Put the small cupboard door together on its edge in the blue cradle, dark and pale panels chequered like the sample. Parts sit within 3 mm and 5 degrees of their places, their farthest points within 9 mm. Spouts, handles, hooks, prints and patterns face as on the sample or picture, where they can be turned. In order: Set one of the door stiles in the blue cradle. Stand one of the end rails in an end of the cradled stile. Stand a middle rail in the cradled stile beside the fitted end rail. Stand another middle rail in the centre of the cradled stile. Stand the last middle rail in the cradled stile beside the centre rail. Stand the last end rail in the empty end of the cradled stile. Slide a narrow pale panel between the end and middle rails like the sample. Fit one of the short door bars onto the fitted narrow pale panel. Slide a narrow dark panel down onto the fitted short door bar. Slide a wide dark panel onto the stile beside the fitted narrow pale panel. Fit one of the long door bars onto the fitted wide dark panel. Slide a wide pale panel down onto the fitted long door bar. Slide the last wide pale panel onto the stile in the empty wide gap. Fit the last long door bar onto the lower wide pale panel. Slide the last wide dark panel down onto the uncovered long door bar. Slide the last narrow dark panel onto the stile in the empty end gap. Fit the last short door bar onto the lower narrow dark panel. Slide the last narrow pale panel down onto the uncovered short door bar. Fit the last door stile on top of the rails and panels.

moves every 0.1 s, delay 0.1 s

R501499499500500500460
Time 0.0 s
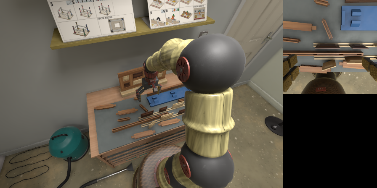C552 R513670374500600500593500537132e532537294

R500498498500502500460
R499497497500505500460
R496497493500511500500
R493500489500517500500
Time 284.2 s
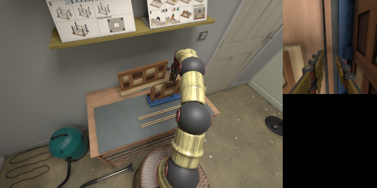C552 R571704445500600500535501406026e555588351

R500515499
R500521499
R499528499
R500532499500500500500
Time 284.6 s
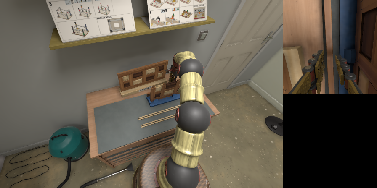C552 R572712445500600500535500406026e556592352

R500531498
R500526498
R499516499
R499509498
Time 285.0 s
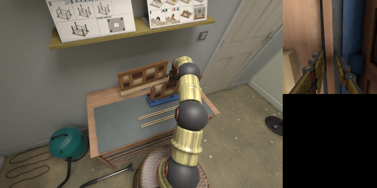C552 R572724445500600500535500406026e556600355

R499503498
hold
hold
R500498499500500500474
hold
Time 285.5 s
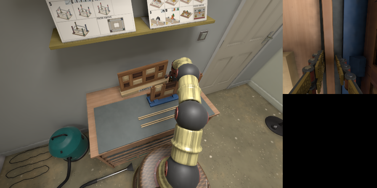C552 R572726445500600500535500406026e556602356

hold
hold
hold
hold
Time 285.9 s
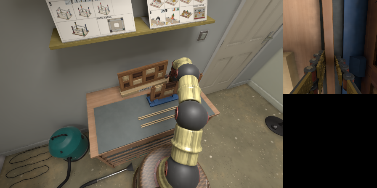C552 R572726445500600500535500406018e556602356

hold
hold
hold
hold
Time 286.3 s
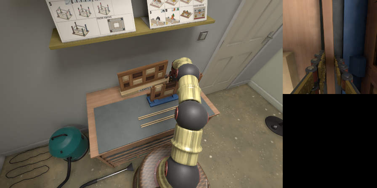C552 R572726445500600500535500406018e556602356

R499497498
R499495498
R499489499
R500481499
R500470498
R500460497
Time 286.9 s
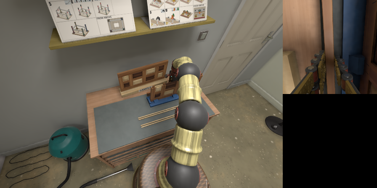C552 R572723445500600500535500406018e556599355

R500447496500501500500
R501441495
R502436492
R503435489500501500500
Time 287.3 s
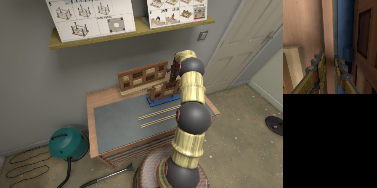C552 R572705444501600500534500406018e555588350

R505435484
R506438479
R508446474
R509456471
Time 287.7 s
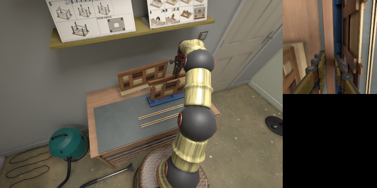C552 R574679438501600501533501406018e555572340

R509469472500501501500
R508479476
R505489483
R502496489
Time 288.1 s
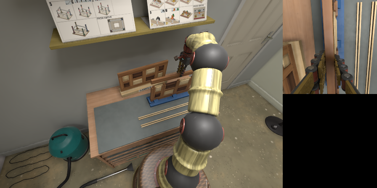C552 R578666428500600502533502406018e556561330

hold
R500498497
hold
hold
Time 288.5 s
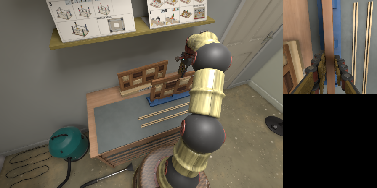C552 R578666426500600501533501406018e556560328

hold
hold
R499502499
R499506499499500500500
